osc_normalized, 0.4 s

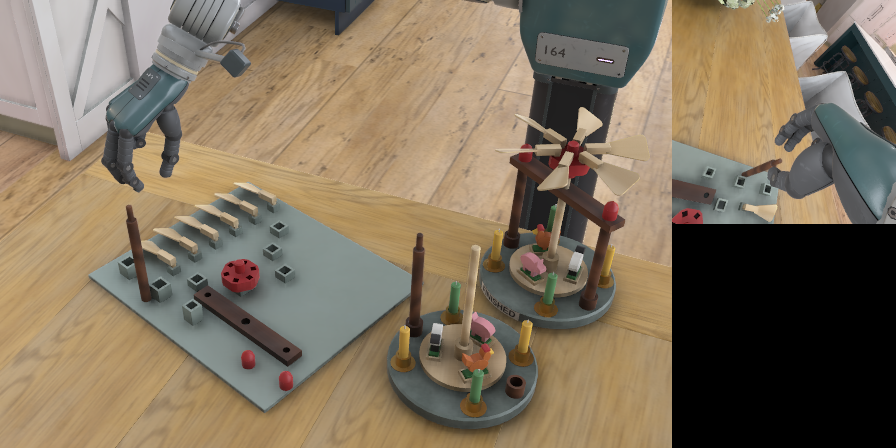R 588 -443 240, 4 -2 -100, 88 -48 4, 29, tips 15 25 124, 24 68 125, 6 69 125, -10 40 66, -22 39 60. Base. Camera 1322 143 869, -72 -32 -62, -40 92 0

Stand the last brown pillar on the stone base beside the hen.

[0.020, -0.208, -0.188, 0.014, 0.015, -0.130, 0.41, 0.000, 0.000, 0.000, 0.000, 0.000, 0.000, 0.000, 0.000, 0.000, 0.000, 0.000, 0.000, 0.000, 0.000, 0.000, 0.000, 0.000, 0.000]
